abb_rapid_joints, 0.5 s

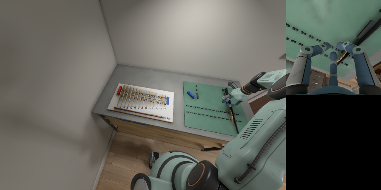R joints 34 52 73 7 54 53, 510 -331 94, 0 6 -100, -2 -100 -6, 20, tips 0 -18 146, 16 9 147, -16 9 147. Torso joints 319. Base. Camera 37 224 737, 53 11 -84, 20 -98 0
MoveAbsJ [33.8,51.6,73.2,6.6,53.9,53.1], vmax, fine, tool0;
g_MoveTo 19.9;
Set_thumb [0.0,-17.6,146.3];
Set_index [15.7,9.1,146.5];
Set_middle [-15.6,9.3,146.5];
Set_torso [318.6];
Set_base [0.0,0.0,0.0];

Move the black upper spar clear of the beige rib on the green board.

MoveAbsJ [40.0,64.1,52.2,5.9,62.6,48.2], vmax, fine, tool0;
g_MoveTo 19.5;
Set_index [15.7,9.3,146.5];
Set_middle [-15.6,9.4,146.5];
Set_base [-0.1,0.0,0.0];
